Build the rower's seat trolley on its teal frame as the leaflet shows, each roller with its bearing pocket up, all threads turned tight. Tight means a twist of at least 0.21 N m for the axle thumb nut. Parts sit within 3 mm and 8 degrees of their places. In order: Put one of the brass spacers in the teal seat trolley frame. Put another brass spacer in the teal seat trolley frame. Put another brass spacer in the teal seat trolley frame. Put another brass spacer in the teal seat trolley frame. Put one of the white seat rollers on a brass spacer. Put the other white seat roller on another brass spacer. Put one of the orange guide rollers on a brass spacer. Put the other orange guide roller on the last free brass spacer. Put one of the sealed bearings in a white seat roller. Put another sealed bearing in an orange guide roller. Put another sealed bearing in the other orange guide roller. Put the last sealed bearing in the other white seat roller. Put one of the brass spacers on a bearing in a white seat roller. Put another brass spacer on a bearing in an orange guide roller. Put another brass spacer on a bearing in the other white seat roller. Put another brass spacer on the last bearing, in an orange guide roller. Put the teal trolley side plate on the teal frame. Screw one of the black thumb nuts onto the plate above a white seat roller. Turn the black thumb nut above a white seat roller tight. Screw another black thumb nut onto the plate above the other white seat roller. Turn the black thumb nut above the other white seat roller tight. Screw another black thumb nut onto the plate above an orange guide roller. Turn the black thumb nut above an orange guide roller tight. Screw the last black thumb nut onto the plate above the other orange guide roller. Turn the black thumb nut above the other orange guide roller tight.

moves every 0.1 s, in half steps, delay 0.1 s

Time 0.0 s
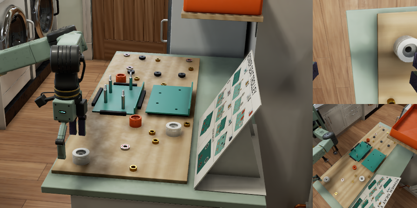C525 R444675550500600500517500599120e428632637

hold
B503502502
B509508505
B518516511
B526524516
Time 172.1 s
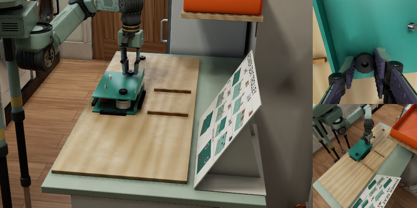C525 R477678701500600500410500543027e425637772

R500502500500602500500e503504499
R500502500500600500500e501500498
R498502499500602500500e497498501
R498502499500602500500e498496499
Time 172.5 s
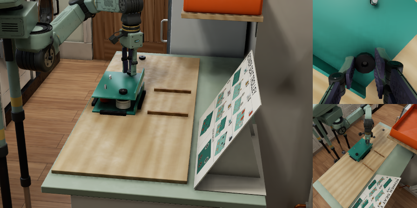C525 R477678701500600500465500594027e425636772

R498502499502602501500e498494499
R498502499500602500500e503504499
R500502500500596500500
R500502500502560501500
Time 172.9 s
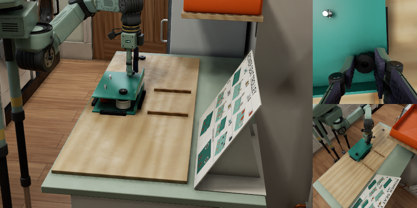C525 R477678701500600500539500592027e426638772

R500500500500522500500
R500500500500504500500
hold
R500502500500492500510
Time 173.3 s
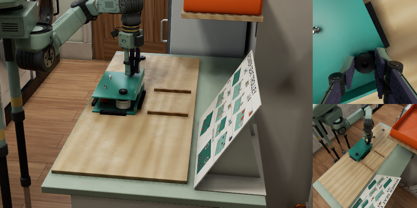C525 R477678701500600500555500583027e427640772

R498502499500452500509
R497500501500412500500e472450494
R500498500500394500500
R500498500500388500500
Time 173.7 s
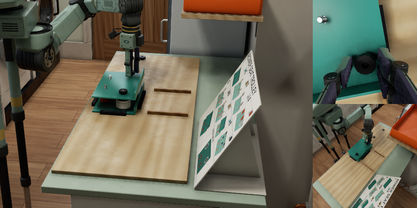C525 R477678701500600500514500599037e422631771

R500500500500390500500e485472494
R500500500500390500500e496494500
R500500500498390499500e499504502
R500500500498388499500e499504502
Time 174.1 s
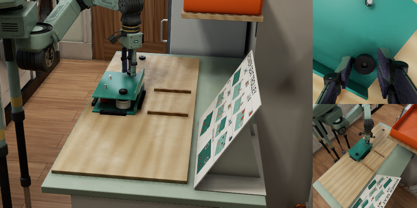C525 R477678701500600500436500577036e420628770

R500500500500392500500e500500500
R500500500500390500500e501500498
R500500500500388500500e500502500
R500500500500392500500e500500500
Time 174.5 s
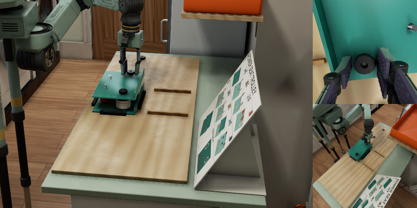C525 R477678701500600500400500504036e420628770

R500500500500390500500e500498500
R500500500500390500500e502502501
R500500500500388500500e505510503
R500500500500390500500e500500500
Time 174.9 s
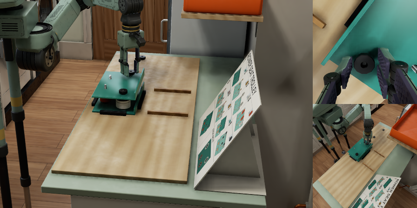C525 R477678701500600500430500429036e421629771

R500500500500388500500e496494498
R500500500500388500500e502504501
R500500500500390500500e500500500
R500500500500390500500e499496497
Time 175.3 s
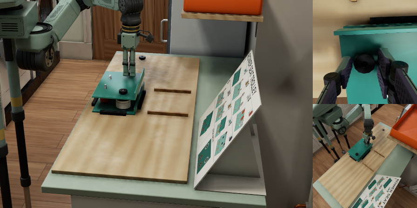C525 R477678700500600500505500400036e420628770

R500500500502388501500e504504500
R500500500500392500500e501498498
R500500500500390500500e496494498
R499500502500388500500e502504501
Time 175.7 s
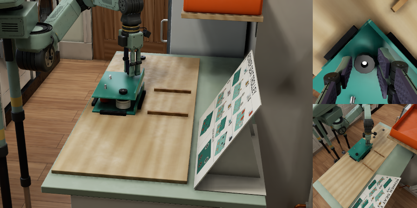C525 R477678701500600500577500436037e420627770

R500500500500388500500e496492498
R500500500500398500487e496492498
R500500500500438500500e502506501
R500500500500486500500
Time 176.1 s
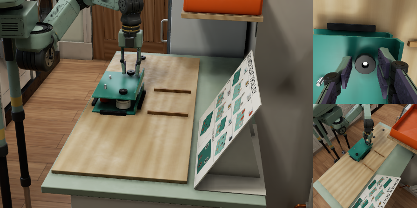C525 R476678701500600500600500509033e420627770

R500500500500544500500
R500500500500590500500
R500500500500608500500
R500500500500612500494e516528504
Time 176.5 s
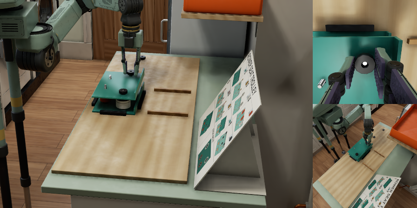C525 R477678701500600500595500468028e424635772

R500500500500610500500e504504500
R500500500500608500500e504506500
R500500500500608500500e500500500
R500500500500610500500e504502497
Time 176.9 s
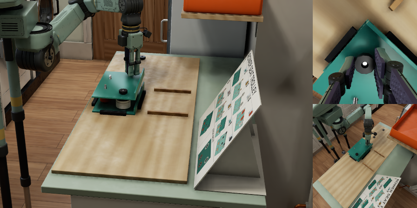C525 R477678701500600500540500408028e425637772

R500500500500608500500e499502502
R500500500500610500500e496492498
R500500500500610500500e501498498
R500500500500610500500e502504501
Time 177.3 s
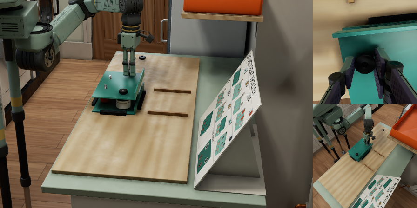C525 R477678701500600500459500409027e425637772

R500500500500610500500e500500500
R500500500500610500500e498496499
R500500500500612500500e498496499
R500500500500612500500e498496499
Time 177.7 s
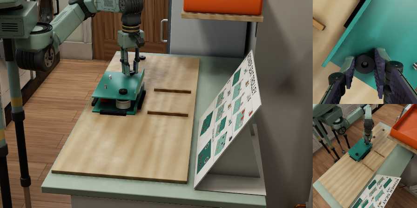C525 R477678701500600500405500468027e425636772

R498500499500610500500e502504501
R498500499500610500500e500500500
R500500500500612500500e502504501
R500500500500612500500e502504501
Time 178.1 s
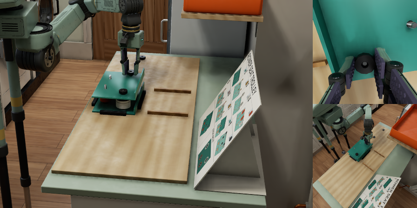C525 R477678701500600500412500548027e425637772

R500500500500612500500e496494500
R498500499500612500500e498496499
R498500499500608500500e499502502
R498500499500610500500e500500500
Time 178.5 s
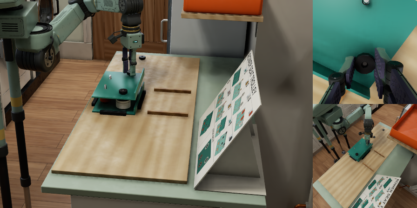C525 R477678701500600500477500597027e425636772

R498500499500612500500e504508500
R500500500500602500500
R500500500500564500500
hold
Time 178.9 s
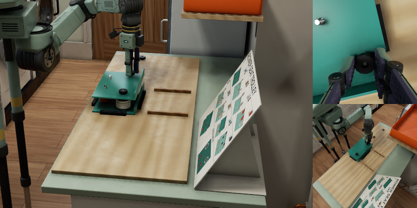C525 R477678701500600500552500586027e427641772

hold
hold
R498500499500454500510e486470497
R498500499500408500509
